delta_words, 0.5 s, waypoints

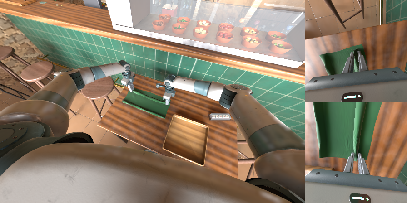R 129 742 455, 5 100 -2, 41 0 91, 16. L -192 742 595, 4 100 -2, 41 0 91, 16. Base. Camera 1543, 0 85 53, 100 0 0

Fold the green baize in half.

R right 11 down 4 away 25 open 12 L right 11 down 3 away 24 open 12 B500500500
